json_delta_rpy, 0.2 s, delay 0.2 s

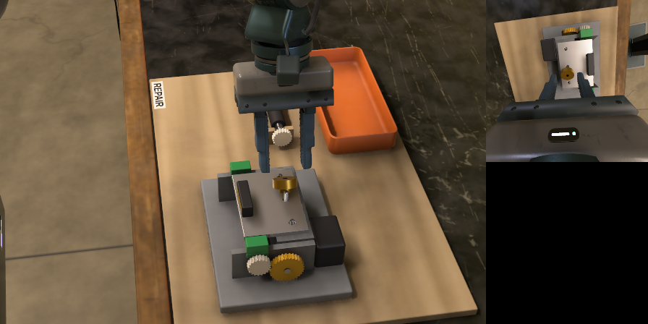R 535 52 130, -2 -29 -96, -100 10 -1, 40. Base. Camera 326 -643 784, 16 72 -67, 97 -22 0

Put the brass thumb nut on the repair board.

{"arm": {"position": {"x": -0.3, "y": -2.4, "z": -11.7}}}
